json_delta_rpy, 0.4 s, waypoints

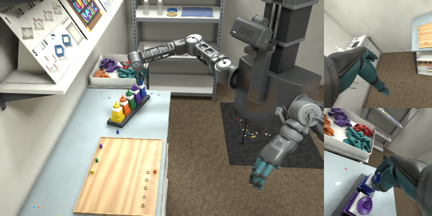R 206 -804 130, 3 0 -100, -83 -56 -2, 28, tips 15 24 124, 24 66 125, 6 67 126, -11 43 56. L 451 339 378, 1 0 -100, -100 0 -1, 96, tips 15 12 123, 21 -106 124, 4 -106 125, -13 -107 122. Base. Camera 1149 761 1103, -49 -69 -54, -81 58 0

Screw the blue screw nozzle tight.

{"right": {"position": {"x": 0.2, "y": 0.2, "z": -0.1}, "rotation": {"roll": 0.0, "pitch": 0.0, "yaw": 2.9}, "grip": 0.51, "thumb": {"thumb_x": -0.1, "thumb_y": -10.9, "thumb_z": -0.3}, "index": {"index_x": 0.2, "index_y": 11.9, "index_z": 0.1}, "middle": {"middle_x": 0.0, "middle_y": 12.9, "middle_z": -0.3}, "ring": {"ring_x": 0.0, "ring_y": -1.0, "ring_z": 3.5}}, "left": {"position": {"x": 0.0, "y": 0.2, "z": 0.0}}, "base": {"forward": 0.1, "left": -0.1, "turn_left": 0.0}}
